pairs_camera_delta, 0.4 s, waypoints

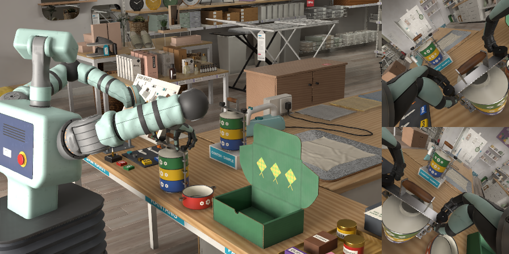R -27 72 1924, -8 89 44, 85 -17 50, 30, tips 13 17 104, 18 61 105, 3 61 105. L -112 41 2038, 15 98 12, -81 19 -56, 31, tips 13 -18 105, 18 -61 105, 3 -61 105. Base. Camera 812, -4 -96 -29

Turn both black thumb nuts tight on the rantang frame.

R: position x=+2 y=-1 z=+0 rotation rx=-0.7 ry=-38.3 rz=-11.6 grip=-5 thumb thumb_x=+0 thumb_y=+4 thumb_z=+0 index index_x=+0 index_y=-1 index_z=+0 middle middle_x=+0 middle_y=-3 middle_z=+0 | L: position x=+4 y=-1 z=+0 rotation rx=-1.4 ry=-38.3 rz=-11.7 grip=-5 thumb thumb_x=+0 thumb_y=-4 thumb_z=+0 index index_x=+0 index_y=+4 index_z=+0 middle middle_x=+0 middle_y=+5 middle_z=+0 | base forward=+0 left=+0 turn_left=+0.0
